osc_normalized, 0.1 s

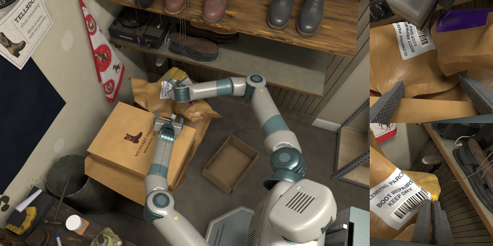R 652 -633 847, 35 -67 -65, -58 -70 41, 5. L 635 -455 798, 28 -77 -57, -96 -21 -18, 110. Camera 290 192 2000, 18 -46 -87, -94 -34 -2

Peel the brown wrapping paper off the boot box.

[0.001, -0.036, 0.042, -0.004, -0.001, -0.002, 1.00, 0.001, 0.008, -0.006, 0.000, 0.000, 0.000, -0.70]
